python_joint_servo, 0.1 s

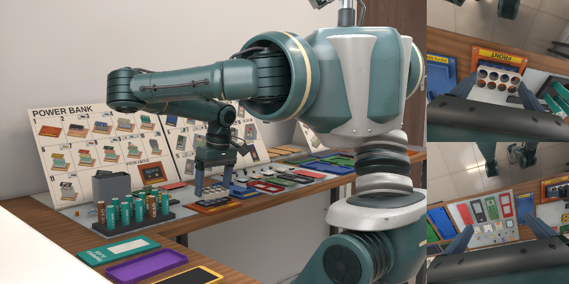R joints 90 44 -76 125 -82 101 -98, 347 -140 217, 0 0 -100, 0 100 0, 110. L joints 85 37 -108 125 67 -79 92, 355 124 45, 14 6 -99, 0 100 6, 86. Torso joints 346. Base. Camera -625 949 402, 75 -64 -17, -65 -76 -2
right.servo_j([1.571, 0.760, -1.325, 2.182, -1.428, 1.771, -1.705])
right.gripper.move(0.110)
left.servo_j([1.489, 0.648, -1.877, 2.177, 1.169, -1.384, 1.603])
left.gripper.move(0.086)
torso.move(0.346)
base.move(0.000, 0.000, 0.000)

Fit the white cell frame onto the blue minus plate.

right.servo_j([1.571, 0.759, -1.325, 2.182, -1.428, 1.771, -1.704])
left.servo_j([1.481, 0.639, -1.884, 2.176, 1.151, -1.387, 1.616])
left.gripper.move(0.079)
